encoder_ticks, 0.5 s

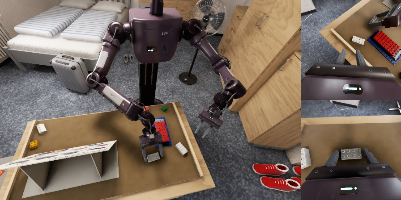R joints 48 32 -61 83 -34 -49 -92, 668 -118 35, 67 6 -74, 9 -100 0, 78. L joints 47 39 -37 85 -69 -18 -122, 625 140 119, 41 -49 -77, -77 -64 1, 32. Torso joints 732. Base. Camera 888 -215 781, -62 16 -77, 20 98 5
2596,2411,1356,2993,1659,1495,1002,78,2584,2487,1626,3016,1267,1845,664,32,732,0,0,2048

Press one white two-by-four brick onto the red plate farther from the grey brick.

2597,2409,1357,2991,1656,1494,1004,24,2584,2487,1626,3016,1267,1845,664,32,732,0,0,2048
